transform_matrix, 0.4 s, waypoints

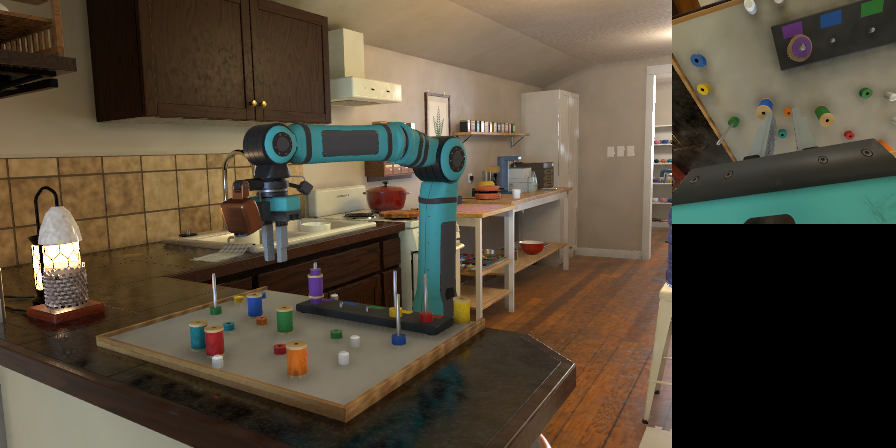R 548 129 143, -1 1 -100, -39 92 1, 24. Camera 1010 1173 337, -50 -86 -12, -86 51 -4
matrix: -0.921 -0.389 -0.005 0.548 -0.389 0.921 0.006 0.129 0.003 0.007 -1.000 0.143; gripper: 0.024

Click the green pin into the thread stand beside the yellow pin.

matrix: -0.921 -0.389 -0.002 0.646 -0.389 0.921 -0.002 0.017 0.003 -0.001 -1.000 0.122
